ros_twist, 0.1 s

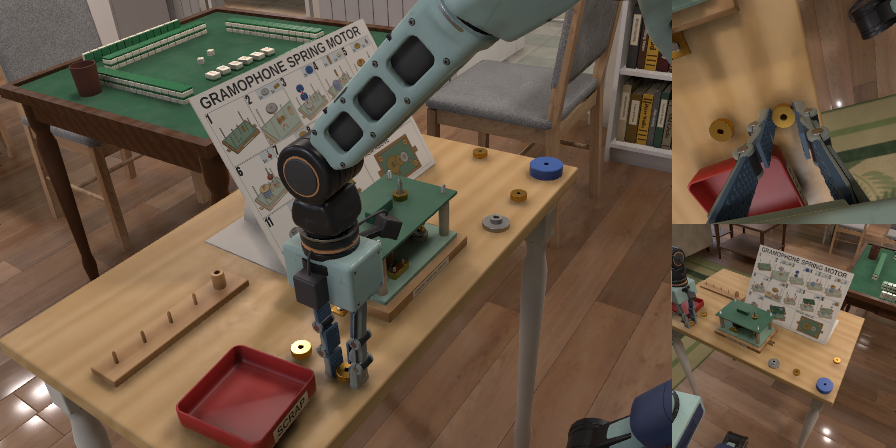R 459 142 23, 0 -1 -100, -96 27 -1, 25. Camera 189 698 611, 36 -77 -53, -92 -37 -10

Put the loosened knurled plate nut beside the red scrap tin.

twist: {linear: {x: 0.000, y: 0.000, z: 0.000}, angular: {x: 0.00, y: 0.00, z: 0.00}}
gripper: {position: 0.042}
